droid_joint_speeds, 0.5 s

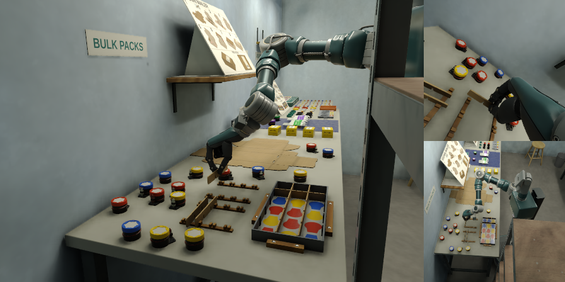R joints 96 41 -125 120 -146 75 -63, 512 -131 68, 9 -2 -100, 94 -33 9, 0, tips 15 41 123, 23 52 125, 6 53 124, -10 40 59, -21 40 54. Torso joints 695. Base. Camera 427 739 367, 11 -97 -23, -99 -11 -3

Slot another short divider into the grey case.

[-0.18, -0.67, 0.27, 0.05, 1.01, 1.07, 1.60, 1.00, 0.000, 0.000, 0.000, 0.000, 0.000, 0.000, 0.000, 0.000, 0.000, -0.002, 0.003, -0.006, -0.002, 0.002, -0.006, -0.004, 0.000, 0.000, 0.000]
